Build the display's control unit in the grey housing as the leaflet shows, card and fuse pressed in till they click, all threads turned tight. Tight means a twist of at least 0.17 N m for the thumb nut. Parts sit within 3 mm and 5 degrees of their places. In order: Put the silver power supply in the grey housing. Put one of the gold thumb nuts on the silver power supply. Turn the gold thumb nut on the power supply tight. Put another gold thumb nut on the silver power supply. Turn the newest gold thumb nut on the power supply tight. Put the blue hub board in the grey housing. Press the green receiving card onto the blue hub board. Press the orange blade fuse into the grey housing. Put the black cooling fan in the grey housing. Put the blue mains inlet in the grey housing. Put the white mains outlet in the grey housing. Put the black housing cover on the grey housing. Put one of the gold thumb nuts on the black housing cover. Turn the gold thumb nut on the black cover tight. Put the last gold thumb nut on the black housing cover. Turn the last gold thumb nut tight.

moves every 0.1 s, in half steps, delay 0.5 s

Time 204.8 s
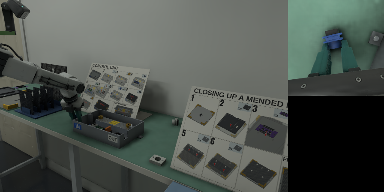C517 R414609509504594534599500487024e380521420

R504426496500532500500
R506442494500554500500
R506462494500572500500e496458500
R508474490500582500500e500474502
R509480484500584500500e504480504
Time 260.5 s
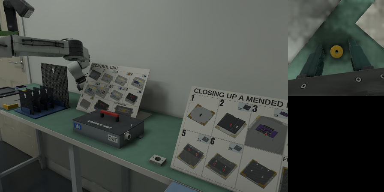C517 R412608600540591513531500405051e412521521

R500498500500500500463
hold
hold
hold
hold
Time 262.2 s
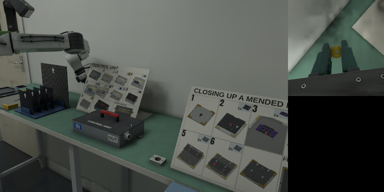C517 R411591600540590514532501405023e414512519

R472426437517480515500
R499454414510480510500
R525484401502482502500
R541504395496484496500
R547510392492484490500
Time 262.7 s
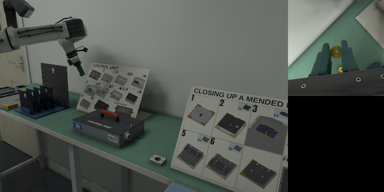C517 R398564596530591528543513411023e418496510

R551514394488484486500
R551516394486486486500
R549518394486486488500
R547522394488486488500
R545530397488486488500e487494402
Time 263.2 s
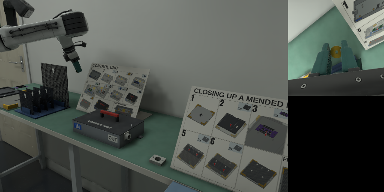C517 R403556571522591536558518420023e428491481

R543536399488486490500e481494407
R539540401492486492500
R537542401498486496500
R535546403502484500500
R535548407504484502500
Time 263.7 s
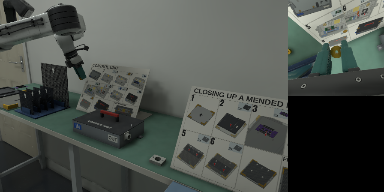C517 R416562543528591529569502428023e428489453

R535548407506486504500
R533546409506490504500
R528536425504492502500
R518526445500494500500
R511514472
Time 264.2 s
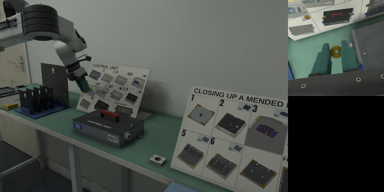C517 R426573516528591530579496439023e421492424

R504504490
hold
hold
hold
hold
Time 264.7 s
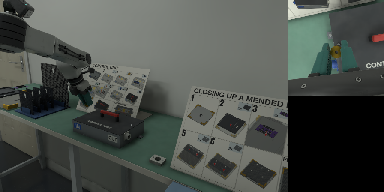C517 R433583497524591535584499445023e406500401

hold
R500502502
R502506504
R502510504
R502510504
R502508506502500500500
R502508506
R504510504
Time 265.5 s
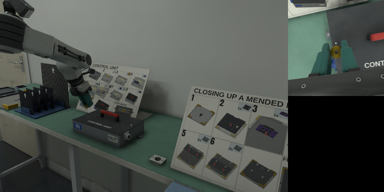C517 R434584496523591535584499445023e406500400

R504510504
R502508506500498502500
R502508506
R502510504
R502510504
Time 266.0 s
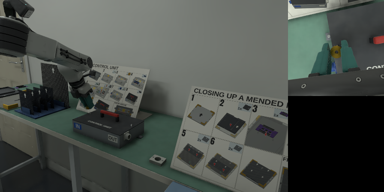C517 R434587498523591536584500445023e407503401

R502508504
R502508502e504500504
R500508502
R500510500
R498508500
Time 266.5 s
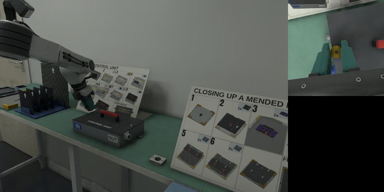C517 R435590499522591536584501446023e409505403

R498504500
hold
hold
R500500500
hold
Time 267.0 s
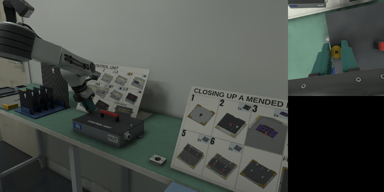C517 R436592499522591536584501446023e410506404

hold
hold
R500500500500500500514
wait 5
R498498500498496500500
R496500498488472504500e515468522
R494504496478446509500
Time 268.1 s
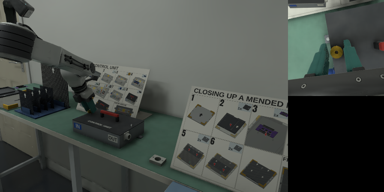C517 R436592499522591536584501446036e410507404

R496504496470430509500
R496504496464420507500
R498504496462414501500
R500504494462412495500
R500502496470412493500
R500500498486414494500
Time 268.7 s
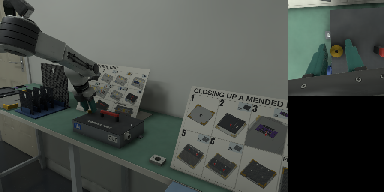C517 R435593499513594531593499464037e412502408

R500500498496414498500
R500500500500412500500
R500498502500412500500
R500498500500414500500
R498500500500414500500
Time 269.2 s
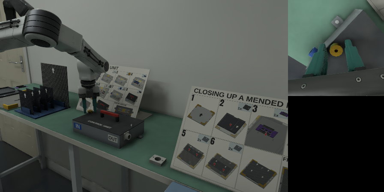C517 R434594498499600502591500542037e422496425

R500500500500414500500
R500500500500414500500
R500502500500412500500
R500502500500432500464
R500500500500468500500
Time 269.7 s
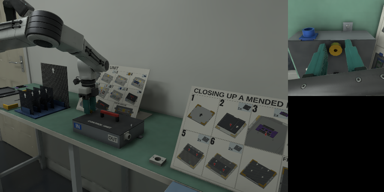C517 R434594498500600500532500595037e422497425

hold
hold
R500498500500500500500
hold
hold
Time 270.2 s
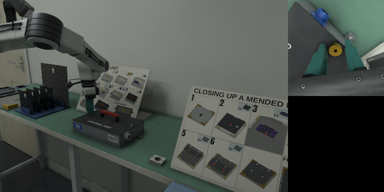C517 R434594498500600500457500590037e422499425

hold
hold
hold
R498498500500546500500
R498498500500594500500
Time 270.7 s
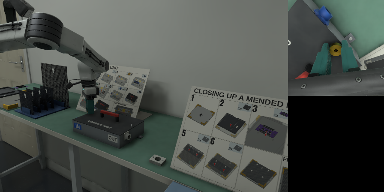C517 R435594498500600500454500589024e422499425

R498498500500610500500
R498498502500612500500
R498498502500612500500
R498500502500612500500
R498500502500612500500
R498500502500612500500
R498500502500610500500
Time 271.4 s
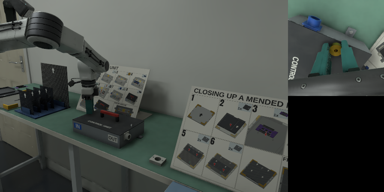C517 R435594498500600500507500600024e422498425

R498500502500610500500
R498500502500612500500
R498500502500612500500
R500500502500612500500
R500500502500612500500
